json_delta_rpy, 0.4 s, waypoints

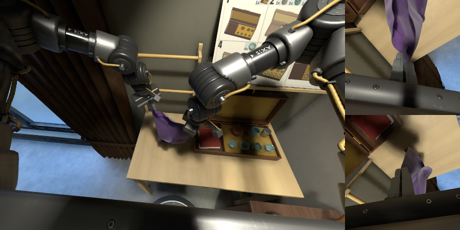R 432 -47 291, 26 7 -96, -88 43 -20, 2. L 524 132 292, 9 -16 -98, -60 78 -18, 2. Base. Head 5 52. Camera 126 6 759, 62 5 -78, 8 -100 0

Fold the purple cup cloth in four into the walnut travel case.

{"right": {"position": {"x": 0.2, "y": 0.0, "z": 0.4}, "rotation": {"roll": 0.1, "pitch": -0.1, "yaw": -0.1}, "grip": 0.03}, "left": {"position": {"x": -2.2, "y": -1.8, "z": 0.5}, "rotation": {"roll": -2.0, "pitch": -2.6, "yaw": -16.8}, "grip": 0.04}, "base": {"forward": 0.1, "left": 0.0, "turn_left": 0.0}, "head": {"pan": -0.1, "tilt": -0.1}}
